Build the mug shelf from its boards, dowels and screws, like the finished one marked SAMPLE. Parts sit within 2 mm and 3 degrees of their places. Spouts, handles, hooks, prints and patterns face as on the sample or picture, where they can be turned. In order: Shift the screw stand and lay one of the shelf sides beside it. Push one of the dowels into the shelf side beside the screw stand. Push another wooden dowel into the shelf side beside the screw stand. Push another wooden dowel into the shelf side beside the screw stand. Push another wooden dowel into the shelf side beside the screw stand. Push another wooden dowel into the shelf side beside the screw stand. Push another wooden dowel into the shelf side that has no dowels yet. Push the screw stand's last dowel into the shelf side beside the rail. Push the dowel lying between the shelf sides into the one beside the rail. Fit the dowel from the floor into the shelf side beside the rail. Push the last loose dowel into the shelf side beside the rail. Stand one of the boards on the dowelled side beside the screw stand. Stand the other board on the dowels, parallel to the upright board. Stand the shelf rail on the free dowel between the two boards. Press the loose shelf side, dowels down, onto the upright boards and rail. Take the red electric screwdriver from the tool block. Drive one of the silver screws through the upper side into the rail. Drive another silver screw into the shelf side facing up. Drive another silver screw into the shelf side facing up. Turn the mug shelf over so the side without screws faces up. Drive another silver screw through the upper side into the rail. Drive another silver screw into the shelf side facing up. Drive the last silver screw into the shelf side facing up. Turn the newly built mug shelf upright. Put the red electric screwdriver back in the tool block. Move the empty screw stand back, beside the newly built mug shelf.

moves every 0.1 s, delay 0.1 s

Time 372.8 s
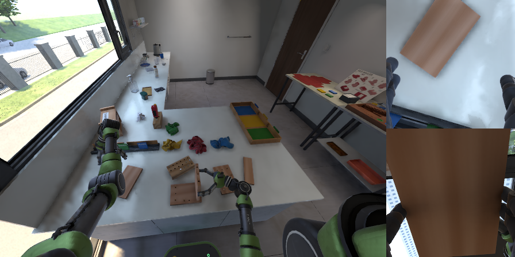C543 R510670331400500491509500400113t500436646i512566647m488566647e554654234 L376669365509596475405501469126t500575646i512426647m488426646e420621304 E494543

R501506500
R500505499
R500505499
R501504499
R501503499500500499500
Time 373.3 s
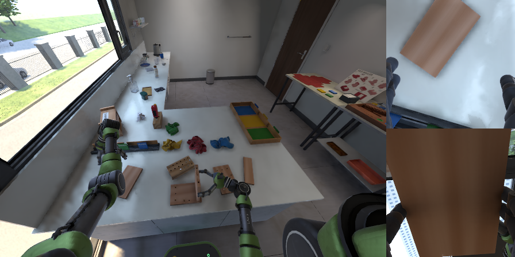C543 R510673331400500491509500400113t500436646i512566647m488566647e554654235 L376669365509596475405501469126t500575646i512426647m488426646e419621304 E494543

hold
hold
R500501499500500500500
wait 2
R500504499
R500508499
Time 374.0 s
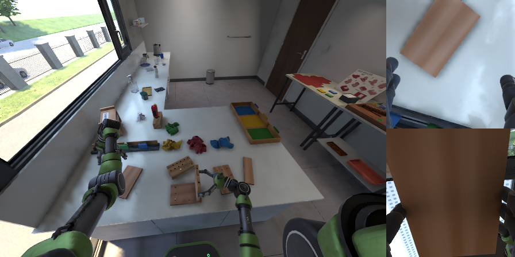C543 R510674331400501491509500400113t500436646i512566647m488566647e554654235 L376669365509596475405501469126t500575646i512426647m488426646e419621304 E494543

R500511499
R500513499t500544499i500461502m500460502
R500515499
R500516499
R500517499
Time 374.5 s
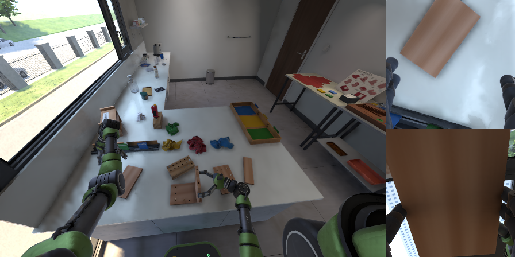C543 R510677331400500491509500400113t500436646i512566647m488566647e554654237 L376669365509596475405501469126t500575646i512426647m488426646e419621304 E494543

R500518499t500546498i500463502m500462502
R500518498
hold
hold
hold
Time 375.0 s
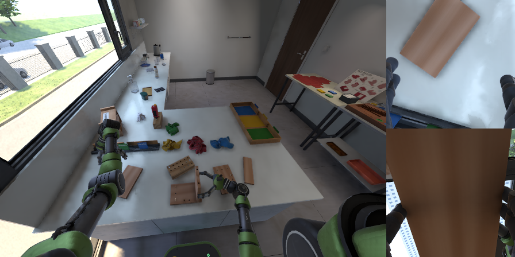C543 R511680332400499491509500400113t500437646i512567647m488567646e554655238 L376669366509596475405501469126t500575646i512426647m488426646e420621305 E494543

hold
R500504498t500534501i500472503m500471503
R500497498t500512502i500491502m500490502
R500496498t500499500i500501500m500501500
Rt500498500i500502500m500502500
Rt500497500i500503500m500503500
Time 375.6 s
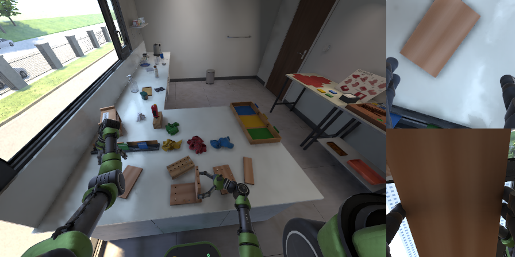C543 R510679331400501491509500400117t500435645i512569646m488569646e554654237 L376669365509596475405501469126t500575646i512426647m488426646e419621304 E494543

Rt500496501i500503501m500503501
Rt500490500i500504501m500504501
Rt500492500
Rt500495500i500501500
R501500500
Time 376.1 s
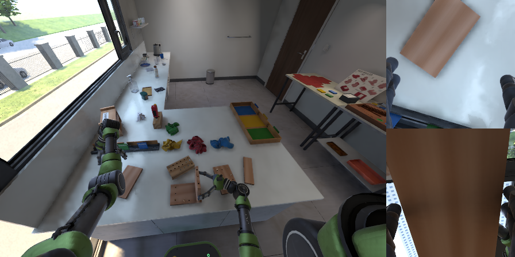C543 R510679331400501491509500400126t500425645i512574647m488574647e554654236 L376669365509596475405501469126t500575646i512426647m488426646e420621304 E494543

Rt500501500
hold
hold
R505499499
R511499500
R518499501
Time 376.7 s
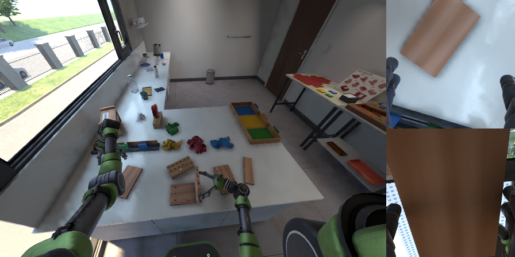C543 R511679331400501491509500400126t500425645i512574647m488574647e554654236 L376669365509596475405501469126t500575646i512426647m488426646e420621304 E494543

R523500501
R522500501
R519500501
R512499500
hold
